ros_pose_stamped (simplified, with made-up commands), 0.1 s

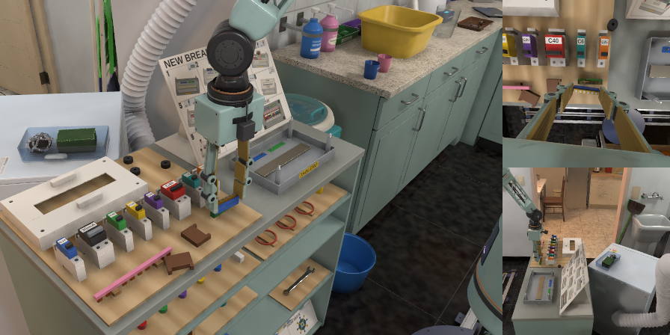R 626 449 906, 0 0 -100, -11 -99 0, 68. Base. Camera 85 1038 1511, 52 -65 -55, -75 -65 6
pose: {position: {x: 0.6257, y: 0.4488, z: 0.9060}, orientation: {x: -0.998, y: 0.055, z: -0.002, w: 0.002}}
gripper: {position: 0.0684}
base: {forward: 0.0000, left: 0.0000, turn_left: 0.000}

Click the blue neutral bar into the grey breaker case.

pose: {position: {x: 0.6392, y: 0.4183, z: 0.9435}, orientation: {x: -0.999, y: 0.048, z: -0.001, w: 0.000}}
gripper: {position: 0.0549}
base: {forward: 0.0000, left: -0.0002, turn_left: 0.000}
